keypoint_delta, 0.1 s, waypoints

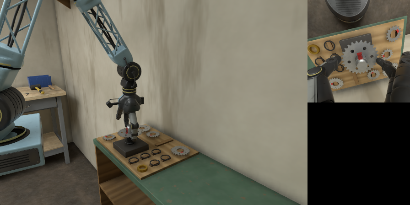R -116 389 913, -4 99 10, -35 -11 93, 104, tips 0 -64 176, 30 122 160, 0 63 178, -30 120 161. Camera 505, 0 28 96, 100 2 0

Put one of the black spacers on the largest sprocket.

R502487499499500504502501496t500500500i500503497m500498500r500505496
